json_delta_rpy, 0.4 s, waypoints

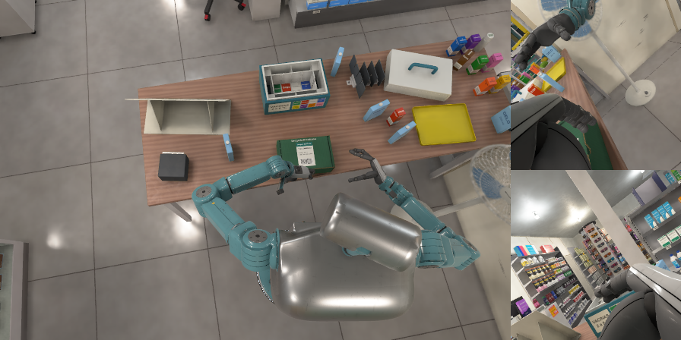R 389 -145 1014, 11 99 -12, 97 -8 22, 96, tips 15 -12 123, 21 102 125, 4 106 126. L 362 62 914, 0 0 -100, -21 98 0, 96, tips 15 12 123, 22 -105 124, 4 -106 125. Base. Camera -19 250 2278, 30 0 -96, 0 -100 0

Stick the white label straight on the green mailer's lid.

{"right": {"position": {"x": 0.0, "y": 0.4, "z": -0.1}, "thumb": {"thumb_x": 0.1, "thumb_y": -0.1, "thumb_z": 0.1}, "index": {"index_x": 0.1, "index_y": 4.2, "index_z": -1.7}, "middle": {"middle_x": 0.1, "middle_y": 0.2, "middle_z": 0.0}}, "left": {"position": {"x": 5.9, "y": 74.8, "z": 41.9}, "rotation": {"roll": 0.0, "pitch": 0.2, "yaw": -0.1}, "thumb": {"thumb_x": 0.0, "thumb_y": 0.3, "thumb_z": -0.1}, "index": {"index_x": -0.1, "index_y": -0.2, "index_z": -0.1}, "middle": {"middle_x": 0.1, "middle_y": 0.2, "middle_z": -0.2}}, "base": {"forward": -0.1, "left": 0.2, "turn_left": 0.0}}
